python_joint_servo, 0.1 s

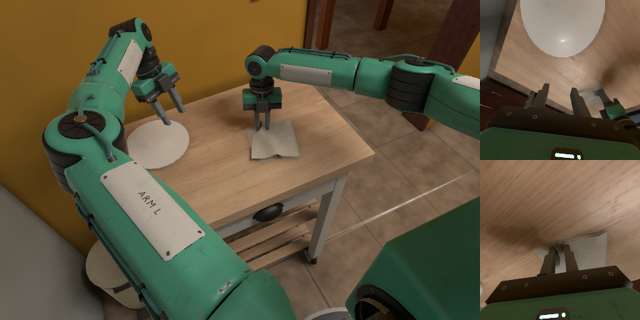R joints 72 2 -79 41 80 -87 -119, 723 -10 897, -15 7 -99, -39 -92 -1, 18. L joints 93 23 -104 46 116 -95 -128, 738 239 1042, -29 -17 -94, 51 -86 0, 44. Torso joints 712. Camera 92 293 1620, 58 -20 -79, -40 -91 -6
right.servo_j([1.264, 0.028, -1.385, 0.716, 1.389, -1.525, -2.072])
right.gripper.move(0.018)
left.servo_j([1.617, 0.404, -1.811, 0.796, 2.025, -1.657, -2.242])
left.gripper.move(0.044)
torso.move(0.712)

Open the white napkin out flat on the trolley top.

right.servo_j([1.256, 0.032, -1.383, 0.722, 1.387, -1.512, -2.064])
right.gripper.move(0.009)
left.servo_j([1.617, 0.402, -1.811, 0.791, 2.025, -1.659, -2.245])
